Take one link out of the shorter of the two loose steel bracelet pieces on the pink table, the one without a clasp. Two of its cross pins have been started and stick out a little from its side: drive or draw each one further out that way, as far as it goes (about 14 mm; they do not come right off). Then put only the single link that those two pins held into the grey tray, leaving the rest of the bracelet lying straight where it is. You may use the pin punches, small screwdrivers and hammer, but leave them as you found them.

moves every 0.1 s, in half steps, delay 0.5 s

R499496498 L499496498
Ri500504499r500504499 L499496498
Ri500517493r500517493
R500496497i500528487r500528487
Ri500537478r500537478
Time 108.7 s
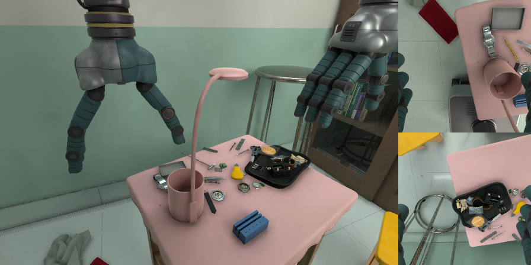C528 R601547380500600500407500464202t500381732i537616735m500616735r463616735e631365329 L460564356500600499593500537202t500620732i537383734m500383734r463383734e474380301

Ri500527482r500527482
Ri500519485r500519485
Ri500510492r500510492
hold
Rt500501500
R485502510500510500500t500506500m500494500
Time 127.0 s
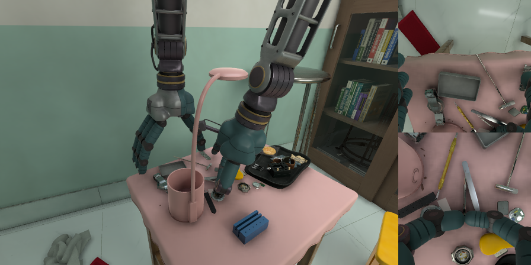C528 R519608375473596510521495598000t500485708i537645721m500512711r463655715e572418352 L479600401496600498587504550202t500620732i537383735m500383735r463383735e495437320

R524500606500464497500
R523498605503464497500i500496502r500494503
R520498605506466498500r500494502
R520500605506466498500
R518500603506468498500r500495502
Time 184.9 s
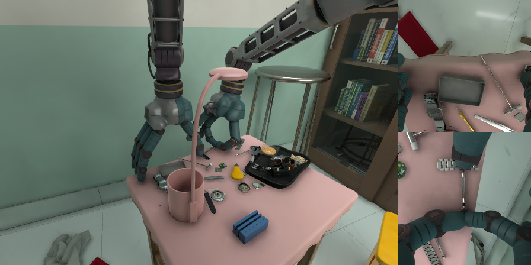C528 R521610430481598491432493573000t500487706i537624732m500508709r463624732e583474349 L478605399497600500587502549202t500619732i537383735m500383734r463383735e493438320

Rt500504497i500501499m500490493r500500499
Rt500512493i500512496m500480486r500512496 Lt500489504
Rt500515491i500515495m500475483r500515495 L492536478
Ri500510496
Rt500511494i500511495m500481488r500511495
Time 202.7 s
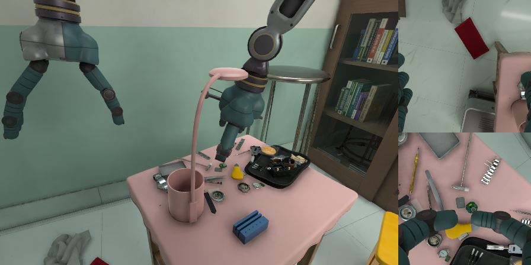C528 R522593396478597509532499595021t500474708i537664706m500523710r463664706e592414355 L417557375487599493585515550202t500619732i537383735m500383734r463383735e467395306

R468506536496530485500
R474506531497524487500
R484502515499512493500
hold
R502496499
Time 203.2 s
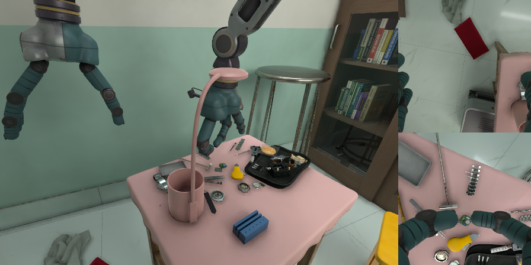C528 R515596405493600505558500581021t500474708i537664706m500523710r463664706e577423354 L417557375487599493585515550202t500619732i537383735m500383734r463383735e467395306

hold
hold
hold
R501496502 L502496499
hold
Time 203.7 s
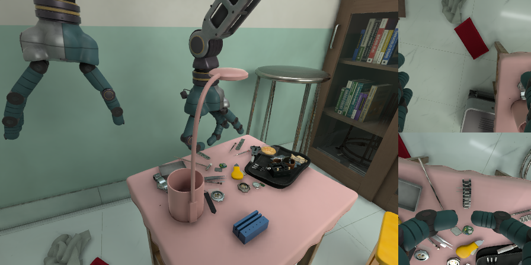C528 R509597411503600500572498570021t500474708i537664706m500523710r463664706e565434351 L417557375487599493585515550202t500619732i537383735m500383734r463383735e467395306

hold
hold
R487514516502496499500
R472530533503492497500
R466540538503490497500
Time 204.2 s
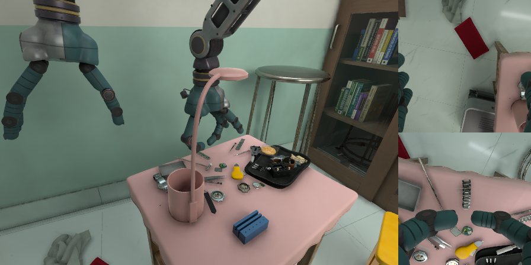C528 R509597411502600502571497570021t500474708i537664706m500523710r463664706e565433351 L417557374487599492585515550202t500619732i537383735m500383734r463383735e467395306

R468536536504490499500
R482526522 L500496497
R493516508
R501512502
R502510499 L502496499
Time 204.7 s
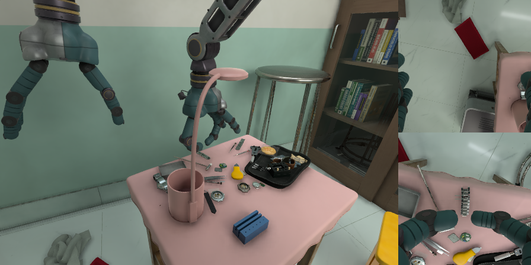C528 R506600415503600502569496572021t500474708i537664706m500523710r463664706e563441350 L417557374487599493585515550202t500619732i537383735m500383734r463383735e467395306

R502508499
R502508499
R502506499
R502506496
R503506497 L502496499
